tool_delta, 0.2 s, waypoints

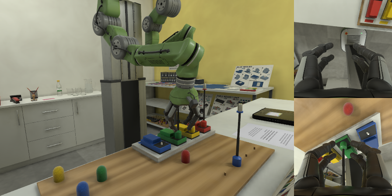R 116 201 593, -4 97 25, -98 1 -19, 36, tips 19 -26 147, 18 26 147, -18 27 147, -18 -27 146. L 225 64 968, 0 100 0, -72 0 -70, 49, tips 18 33 147, 18 -32 147, -18 -32 147, -18 32 147. Base. Camera 1057, -1 17 99, 100 3 0

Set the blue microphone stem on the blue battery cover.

R489500449500500500501t500500500i500500500m500500500r500500500 L499500500500500500501t500500501i500500500m500500500r500500500 B500500500
